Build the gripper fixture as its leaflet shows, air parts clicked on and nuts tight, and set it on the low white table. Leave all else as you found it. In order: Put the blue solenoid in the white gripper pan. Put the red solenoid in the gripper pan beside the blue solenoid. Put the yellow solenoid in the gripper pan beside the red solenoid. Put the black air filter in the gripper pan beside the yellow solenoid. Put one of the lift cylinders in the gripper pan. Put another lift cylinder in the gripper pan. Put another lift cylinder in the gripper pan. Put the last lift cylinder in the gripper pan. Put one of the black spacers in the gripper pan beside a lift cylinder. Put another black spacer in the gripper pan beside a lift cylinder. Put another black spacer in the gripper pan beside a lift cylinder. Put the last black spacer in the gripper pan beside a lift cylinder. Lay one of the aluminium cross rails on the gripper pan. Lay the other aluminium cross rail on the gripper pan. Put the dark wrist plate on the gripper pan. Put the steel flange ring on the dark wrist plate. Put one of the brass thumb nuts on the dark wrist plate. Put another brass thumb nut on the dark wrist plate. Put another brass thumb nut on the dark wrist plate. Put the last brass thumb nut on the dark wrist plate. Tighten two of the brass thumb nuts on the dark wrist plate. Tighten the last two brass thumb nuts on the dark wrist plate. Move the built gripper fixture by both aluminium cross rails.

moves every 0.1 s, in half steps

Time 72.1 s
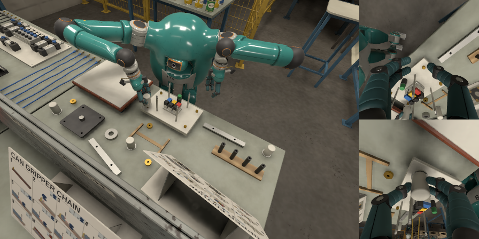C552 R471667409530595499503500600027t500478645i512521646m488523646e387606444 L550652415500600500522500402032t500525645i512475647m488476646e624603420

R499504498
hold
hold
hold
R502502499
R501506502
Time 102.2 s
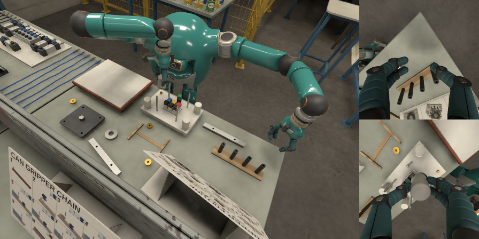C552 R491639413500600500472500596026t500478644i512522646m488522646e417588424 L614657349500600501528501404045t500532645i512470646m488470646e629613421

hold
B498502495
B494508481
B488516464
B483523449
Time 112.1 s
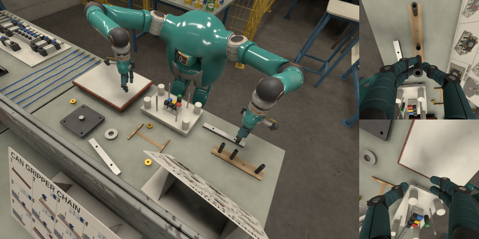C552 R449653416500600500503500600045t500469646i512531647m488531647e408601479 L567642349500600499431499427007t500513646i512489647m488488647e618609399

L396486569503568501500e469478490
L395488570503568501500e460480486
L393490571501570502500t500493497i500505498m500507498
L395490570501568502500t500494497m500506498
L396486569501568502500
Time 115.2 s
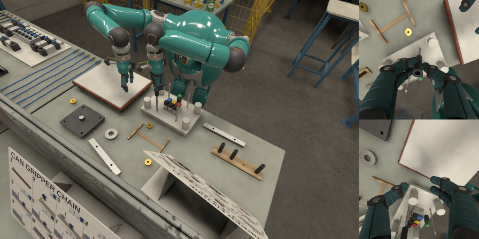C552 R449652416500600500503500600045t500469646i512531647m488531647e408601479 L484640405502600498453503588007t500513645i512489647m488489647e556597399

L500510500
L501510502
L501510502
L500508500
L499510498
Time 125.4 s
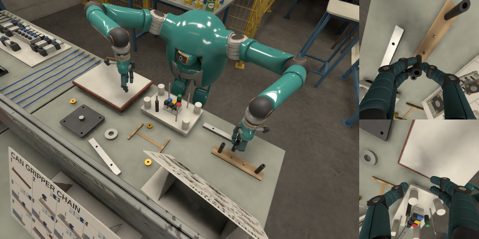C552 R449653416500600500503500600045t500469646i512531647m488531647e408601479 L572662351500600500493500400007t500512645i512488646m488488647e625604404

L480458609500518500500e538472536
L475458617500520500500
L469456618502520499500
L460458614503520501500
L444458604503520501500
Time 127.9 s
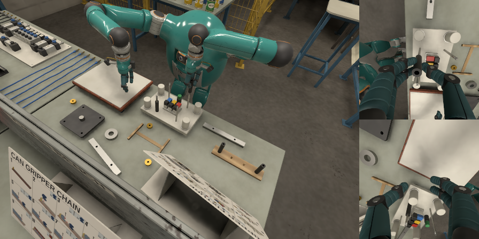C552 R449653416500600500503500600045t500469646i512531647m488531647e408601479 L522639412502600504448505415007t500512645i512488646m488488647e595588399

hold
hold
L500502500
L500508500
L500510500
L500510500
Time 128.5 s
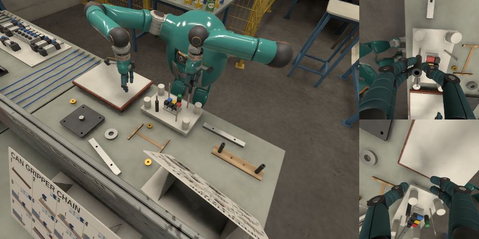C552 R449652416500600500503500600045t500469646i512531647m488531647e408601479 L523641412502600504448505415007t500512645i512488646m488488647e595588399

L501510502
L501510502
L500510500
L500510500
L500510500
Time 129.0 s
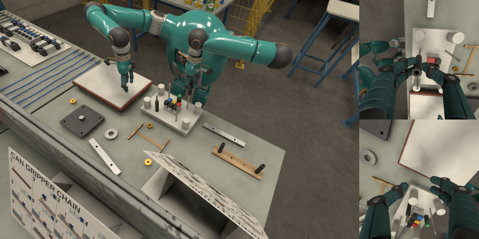C552 R449652416500600500503500600045t500469646i512531647m488531647e408601479 L523643412502600504448504415007t500512645i512488646m488488647e595589398

L500510500
L500510500
L500500500
hold
L500494500
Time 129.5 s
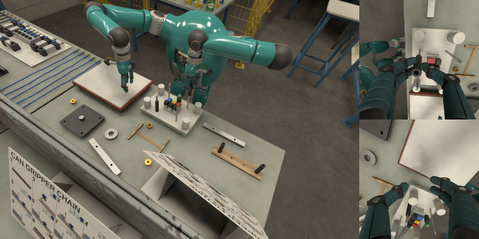C552 R449653416500600500503500600045t500469646i512531647m488531647e408601479 L522644412502600504448504415007t500512645i512488646m488488647e595590398

hold
hold
hold
hold
L497498499
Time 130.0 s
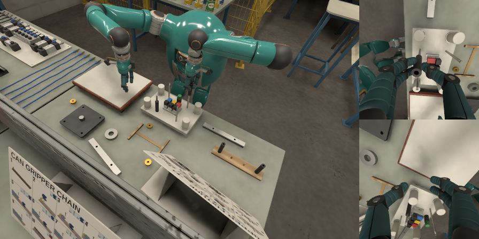C552 R449652416500600500503500600045t500469646i512531647m488531647e408601479 L523644412502600504448504415007t500512645i512488646m488488647e595590398

L497496499502500499500
hold
L500504500
L500510500
L500510500
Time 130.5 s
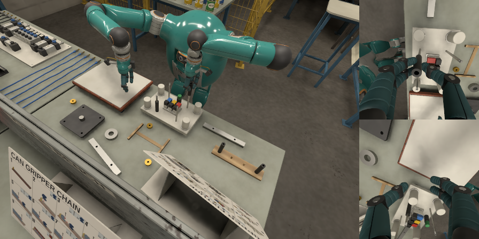C552 R449652416500600500503500600045t500469646i512531647m488531647e408601479 L522644412503600505448505415007t500512645i512488646m488488647e595590398

Lm500507497
hold
L500500500
hold
L500504500
L500518500
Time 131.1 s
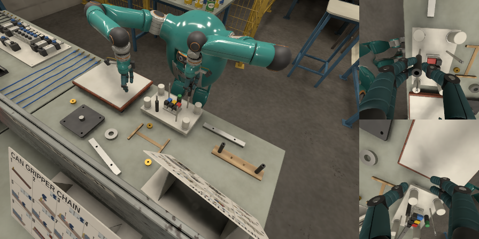C552 R449652416500600500503500600045t500469646i512531647m488531647e408601479 L522646412503600505448505415007t500512645i512488646m488488647e595591398

L500536500
L500554500
L501566502
L501566502
L498560501
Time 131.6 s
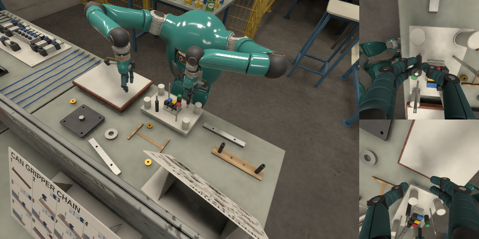C552 R449653416500600500503500600045t500469646i512531647m488531647e408601479 L522662412503600505448505415007t500512645i512488646m488488646e594597395

L498548501
L499536503e498508497
L499522503e499504498
L498510501
L500506500
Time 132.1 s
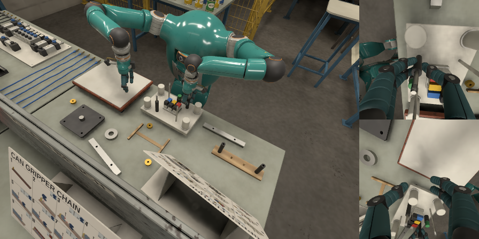C552 R449653416500600500503500600045t500469646i512531647m488531647e408601479 L522668412503600505448505415006t500512645i512488646m488489646e593601394

hold
hold
L500500500
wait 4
L500500500
hold
hold
hold
Rt500505500i500495500m500495500 Lt500496498i500504498m500504498
Lt500499500i500501500m500501500
Ri500495500m500495500 Lt500501500i500499500m500499500
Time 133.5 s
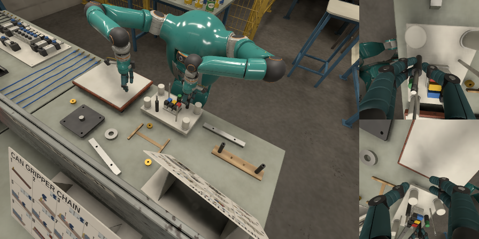C552 R449652416500600500503500600039t500472646i512528647m488528647e408601479 L522668412503600505448505415007t500512645i512488646m488488646e594601394

Rt500504499 Lt500502500i500497500m500497500
Rt500501500 Lt500504500i500496500m500496500
Lt500507500i500493500m500493500
Lt500512500i500488500m500489500
Li500491500
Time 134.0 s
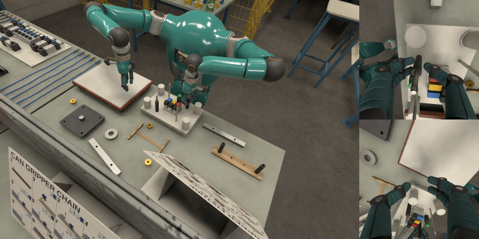C552 R449652416500600500503500600034t500474646i512525647m488525647e408601479 L522668412503600505448505415022t500520646i512481647m488481647e594601394

Lt500506500
hold
R503494498
R509476495500498500500
R527464487500496500500 L500494500
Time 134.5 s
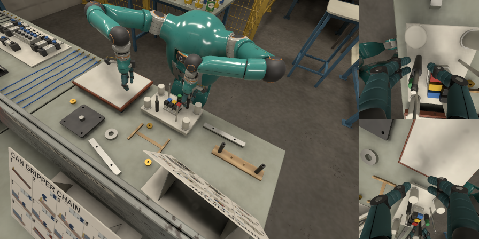C552 R450650416500600500502500600034t500474646i512525647m488525647e409600478 L522668412503600505448505415034t500526646i512475647m488475646e594601394

R561466473500494500500 L500478500
R588472460500490500500 L500458500500502500500
R602476453500488500500 L500438500498506501500
R605478451500490500500 L506420494498508501500
R606478453498490501500e586480432 L522404481498510501500
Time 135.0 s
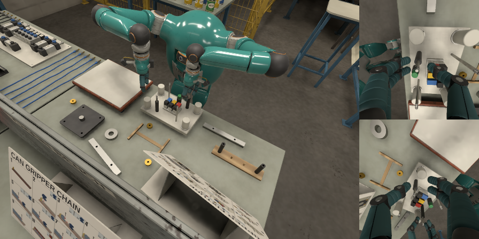C552 R473642405501600500494500600034t500474646i512525647m488525647e424597461 L523655411502600504445504417034t500526646i512475647m488475646e595595396

R605478454498488501500e587480443 L541412463498512501500
R601480455498488501500 L567448443498514501500
R591486459500490500500 L582486425498514501500
R578484464499492498500 L577510412498512501500
R562486472497494499500 L558522402497512499500
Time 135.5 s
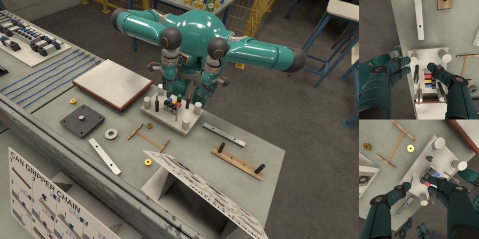C552 R500637394500600501484500599034t500474646i512525647m488525647e448593447 L540643394501600502435502424034t500526646i512475647m488475646e613595401

R547490478498496501500 L529524392497512499500e510520497
R534494483500498500500 L502524389498512501500e482514487
R519496489 L480524394498512501500
R509496495 L470524405496510500500
R503498498 L468524422496510500500
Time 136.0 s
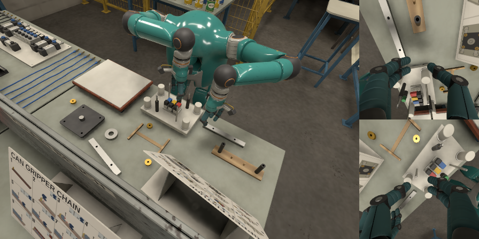C552 R508636390500600500482500598034t500474646i512525647m488525647e458593445 L541650366500600501427501431034t500526646i512475647m488475646e608600397

L474528441497508502500
L483530461497506502500
L490530478
L495522491
L497510499
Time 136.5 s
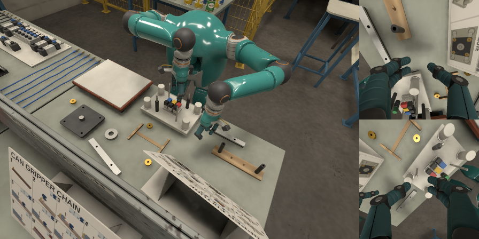C552 R508636390500600500482500598034t500474646i512525647m488525647e459593444 L537657356500600500424499435034t500526646i512475647m488475646e602604394

L498504501
hold
hold
hold
B505503507
B514510520
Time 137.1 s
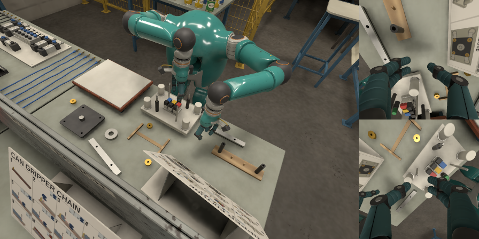C552 R509635390500600500482500598034t500474646i512525647m488525647e459593443 L538657356500600499425499434034t500526646i512475647m488475646e603605394

B525519536
B533527549
B539531558
B540532560
B538531558
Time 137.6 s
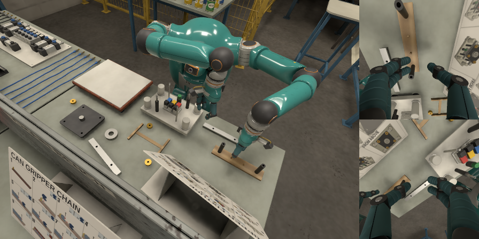C552 R539636364500600500464500593034t500474646i512525647m488525647e480593408 L574658336500600499438499421034t500526646i512475647m488475646e630605386

B533527550
B525520538
B515511523
hold
hold
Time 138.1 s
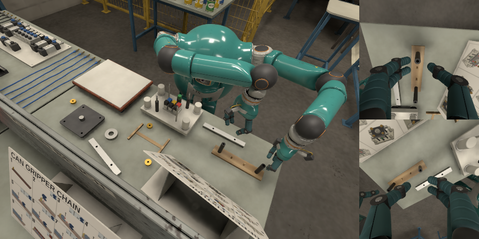C552 R562636351500600501452499588034t500474646i512525647m488525647e497593387 L600658327499600499448499414034t500526646i512475647m488475646e649605384

hold
hold
L503504498
hold
hold
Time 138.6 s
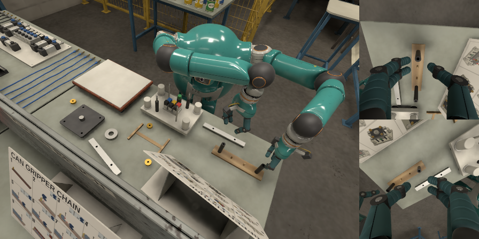C552 R561636352500600500453500588034t500474646i512525647m488525647e497593388 L599658328500600499448499415034t500526646i512475647m488475646e649605385

R498520501
R500544500
R497568499
R497580499
R497578499
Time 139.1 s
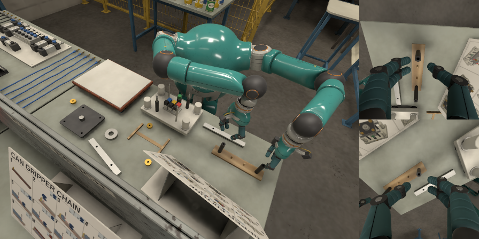C552 R560649352500600500453500588034t500474646i512525647m488525647e494599385 L599658328500600499448499415034t500526646i512475647m488475646e649605385

R498566501
R498552501
R498540501
R500526500
R500514500
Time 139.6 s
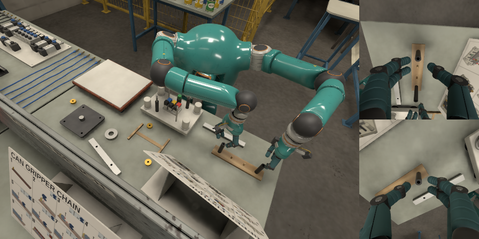C552 R560663352500600500453500588034t500474646i512525647m488525647e492606384 L599658328500600499448499415034t500526646i512475647m488475646e649605385

hold
hold
hold
R505510497500510500500t500505500i500495500m500495500
R509520495500520500500
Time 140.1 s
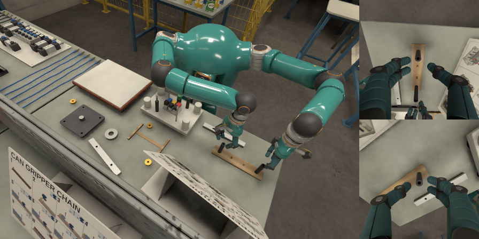C552 R561665352500600500457500590030t500476646i512523647m488523647e492607383 L599657328500600499448499415034t500526646i512475647m488475646e649605385

R508530498498530501500i500495500m500495500
R504538500498534501500t500503499i500498499
R501540502500524500500t500507498i500495499m500496499
R500538500t500501500i500499500m500499500
R499526498500504500500
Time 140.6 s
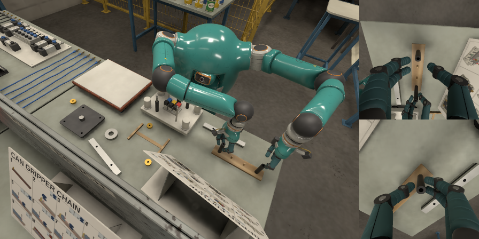C552 R562674352500600500476500597020t500482645i512518646m488519646e493611383 L599658328500600499448499415034t500526646i512475647m488475646e649605385

R500516500t500497501
hold
R500502500
hold
hold
Rt500504500i500496500m500496500 L500512500500496500500
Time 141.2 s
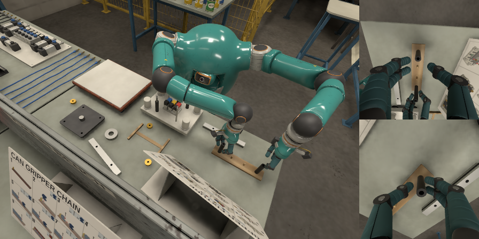C552 R562676351500600500477500597022t500480646i512519647m488519646e493612382 L599658328500600499448499414034t500526646i512475647m488475646e649605385

R501500502499498498500t500505500i500495500m500495500 L498522501500490500500
Rt500505500 L501518502502478499500
Rt500505500i500495500m500495500 L500508500502466499500
Rt500505500i500495500m500495500 L498506501500470500500
Rt500503500i500495500m500495500 L498510501500480500500
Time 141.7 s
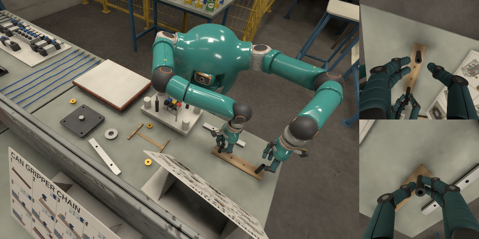C552 R562676352501600500476501597010t500486646i512513647m488514647e493612382 L598662329500600500469500405034t500526646i512475647m488475646e649606384

Rt500502499i500499499m500499499 L500510500500490500500
R499498498t500505497i500497498m500497498 L500508500
R499486498t500509496i500495497m500494497
R498470501t500509496m500493497
R494456506500494500500 L500500500
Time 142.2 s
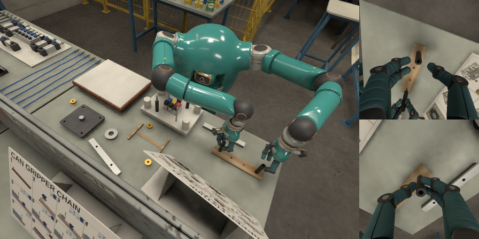C552 R561671352501600499476501597008t500487645i512512646m488513646e493611383 L599663329500600500471500404034t500526646i512475647m488475646e649607384

R486446512500486500500
R463444528501472502500
R440446545501456502500
R427448554502446499500
R422448557502442499500
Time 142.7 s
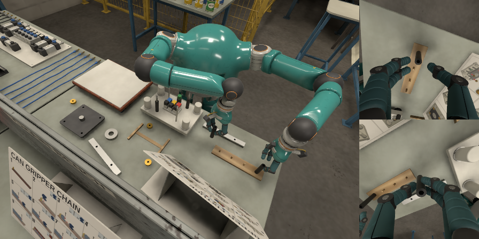C552 R547656362501600499442501581008t500488645i512512646m488513646e478603385 L598663328500600500471500404034t500526646i512475647m488475646e649607384

R418450559503442501500
R418450559503442501500
R418450562503442501500
R418452562504442503500e425482542
R422454557504444503500e430486543
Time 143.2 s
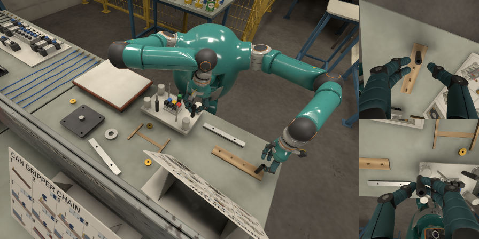C552 R525642378501600499408501539008t500488645i512512646m488513646e455598395 L598663328500600500471500404034t500526646i512475647m488475646e649607384

R431458552503448501500e436488545
R437468547503456501500
R446478539503462501500
R461498529503472501500
R477512517501482502500
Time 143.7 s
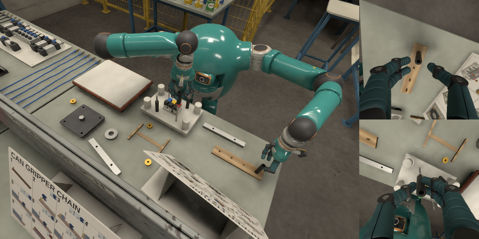C552 R510637388501600500400501505008t500488645i512512646m488513646e440597405 L598663329500600500471500404034t500526646i512475647m488475646e649607384

R489514509501490502500
R497510502
R500506500
hold
hold
hold
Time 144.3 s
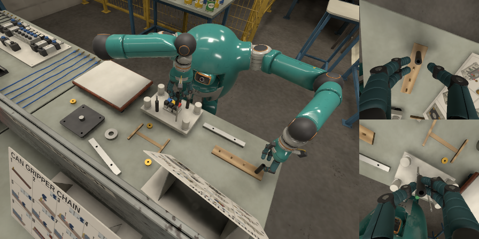C552 R510639389500600500400500502008t500488645i512512646m488513646e439598406 L598663328500600500471500404034t500526646i512475647m488475646e649607384

R507504496
R510508494499500503500
R509508495
R503506498
hold
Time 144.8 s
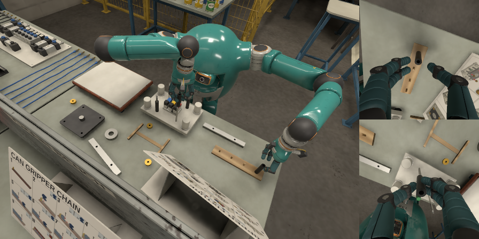C552 R511640388499600500400499502008t500488645i512512646m488513646e440599404 L599663328500600500471500404034t500526646i512475647m488475646e649607384

hold
hold
hold
R498498501497500499500
hold
hold
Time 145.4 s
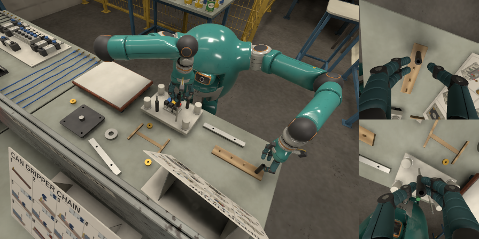C552 R511640388499600498400499502008t500488645i512512646m488513646e440599405 L598663328500600500471500404034t500526646i512475647m488475646e649607384

R500502500
hold
hold
hold
R500502500
R500506500501500502500t500507498m500492497
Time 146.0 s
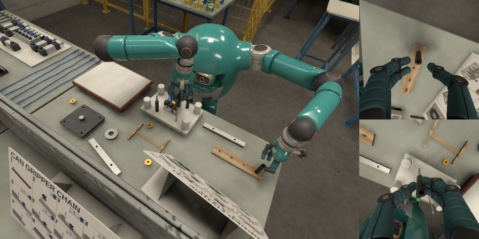C552 R511641388499600498400499502008t500488645i512512646m488513646e440599405 L598663328500600500471500404034t500526646i512475647m488475646e649607384

R500508500
R502508499
R500510500
R500510500t500504498i500497499m500494498
R500510500
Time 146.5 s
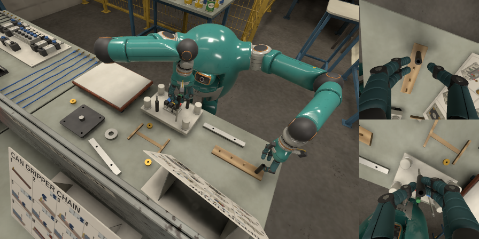C552 R511643388499600499400499502008t500487645i512512646m488513646e440600404 L598663328500600500471500404034t500526646i512475647m488475646e649607384

R500510500
R500510500t500505498m500495498
R500508500
R500500500t500506498m500494498
hold
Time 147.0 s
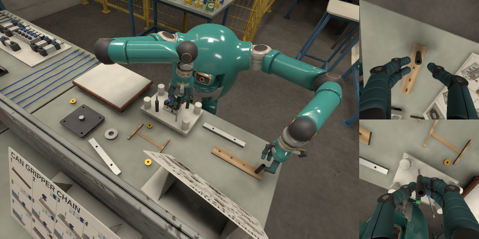C552 R511645388499600499400499502008t500487645i512512646m488513646e440601404 L598663328500600500471500404034t500526646i512475647m488475646e649607384

Ri500496499
hold
hold
hold
Rt500505498i500498499
R500498500499500498500
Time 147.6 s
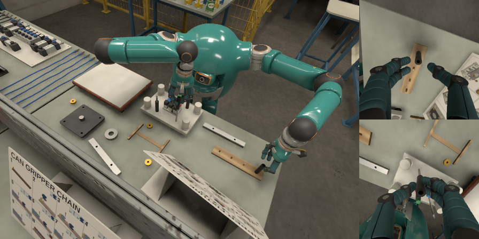C552 R511645388499600499400499502008t500487645i512512646m488513646e440601404 L598663328500600500471500404034t500526646i512475647m488475646e649607384

R501496502499500494500
Ri500497499m500495498
R500502500
R500506500
R500510500
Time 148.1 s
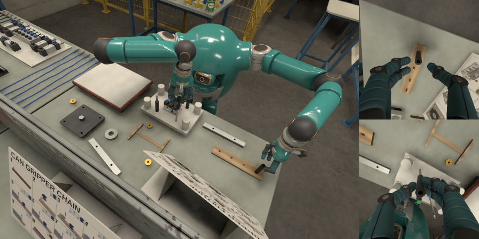C552 R511645388501600498400501502008t500487645i512512646m488513646e439601405 L599663328500600500471500404034t500526646i512475647m488475646e649607384

R500508500
hold
hold
R500514500
R500532500
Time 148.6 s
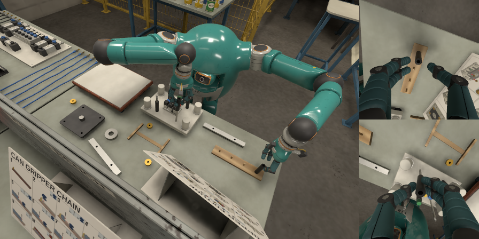C552 R511648388501600498400501502008t500487645i512512646m488513646e438602405 L599663329500600500471500404034t500526646i512475647m488475646e649607384

R500552500
R502564499
R501566502
R503560501
R503550501t500505498i500496499m500493498
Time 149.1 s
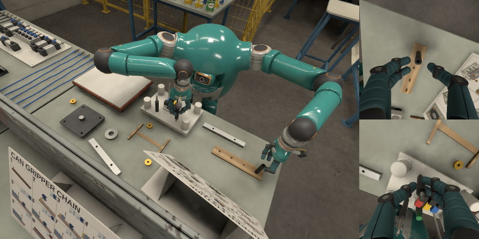C552 R511664388501600498400501502008t500488645i512513646m488514646e437611403 L598663328500600500471500404034t500526646i512475647m488475646e649607384

R503538501t500506498i500495498m500492497
R503524501i500494498e502504499
R501512502
R501504502m500491497
hold
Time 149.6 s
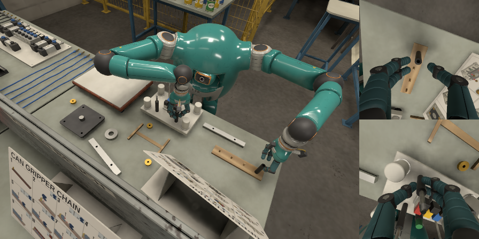C552 R511669388501600498400501502008t500488645i512512646m488513646e437613403 L598663328500600500471500404034t500526646i512475647m488475646e649606384

Rm500492497
hold
R500500500
hold
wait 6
L500502500500498500500t500499500i500501500m500501500
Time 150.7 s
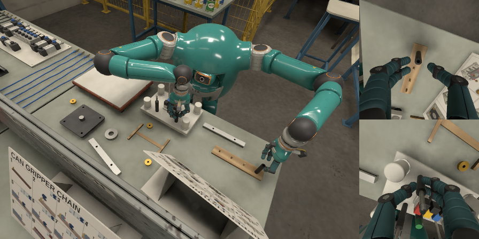C552 R511669388501600498400501502008t500488645i512512646m488513646e437613403 L598663328500600500471500404034t500526646i512475647m488475646e649606384

Rt500503499i500497499m500497499 L502508499500490500500t500495500i500505500m500505500
Rt500499500i500501500m500501500 L502518499500480500500
Rt500498500i500502500m500502500 L502526499500470500500i500505500
Rt500497500i500503500m500503500 L500532500500466500500t500497499i500503499
Rt500496500i500504500m500504500 L500534500500474500500t500499500i500501500m500500501
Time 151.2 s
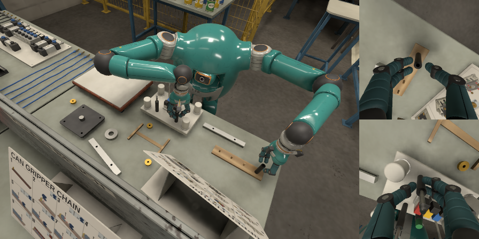C552 R511669388501600498400501502012t500486645i512514646m488515646e437613403 L599668328500600500492500400024t500521645i512480646m488480646e649608384

Rt500494500i500506500m500506500 L500534500498488501500m500501500
Rt500494500i500506500m500504500 L500526500
Ri500503500 L502516499
L500508500
hold
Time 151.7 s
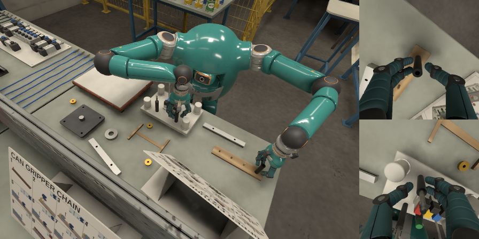C552 R511669388501600498400501502024t500479645i512520646m488520646e437613403 L599675328500600499497499400023t500520645i512480647m488480647e650611383

hold
hold
R500482500500504500500t500491500i500509500m500509500 Lt500495500i500505500m500505500
R499460498500512500500t500489500i500511500m500511500 L502500499502500499500
R493440492500532500500 Lt500495500i500505500m500505500
